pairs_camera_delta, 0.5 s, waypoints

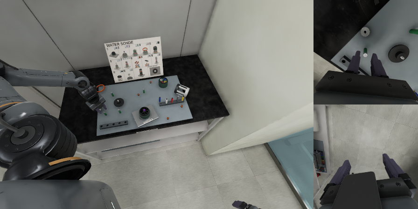R 414 521 602, 0 51 86, 58 70 -42, 94. L -369 34 862, 1 51 86, 66 -65 38, 32. Base. Head 55 59. Camera 1621, 0 -51 -86

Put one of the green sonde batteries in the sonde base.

R: position x=+0 y=+0 z=+0 | L: position x=+0 y=+13 z=+22 rotation rx=+0.1 ry=-0.1 rz=+0.0 | base forward=+0 left=+0 turn_left=+0.0
